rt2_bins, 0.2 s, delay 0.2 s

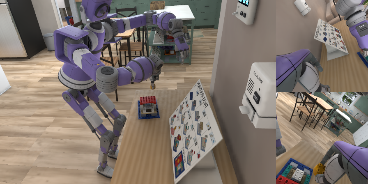R 420 17 151, 0 0 -100, -33 94 0, 15, tips 15 25 124, 16 67 125, 7 45 63, -10 43 56. L 549 167 264, 1 1 -100, -64 77 0, 26, tips 15 -18 124, 15 -75 125, 7 -44 74, -10 -40 66. Base. Camera 789 -980 761, -37 77 -52, 92 39 -7

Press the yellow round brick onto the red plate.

0 123 108 119 128 127 134 254 128 128 128 128 128 128 128 128 128 128 128 128 128 128 128 128 128 128 184 128 128 128 128 128 128 128 128 128 128 128 128 128 128 128
